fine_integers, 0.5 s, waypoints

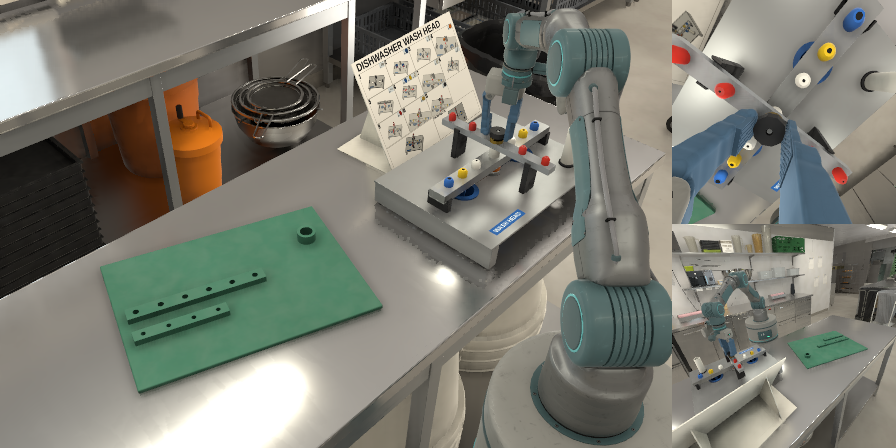R 666 -286 178, -1 0 -100, -73 -68 0, 34. Base. Camera -402 640 1041, 69 -32 -64, -42 -91 1
66593,-28592,17787,28768,-12589,-100,3426,0,0,0

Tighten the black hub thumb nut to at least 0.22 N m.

66188,-26897,17713,18672,-25267,-99,0,-2,4,-1
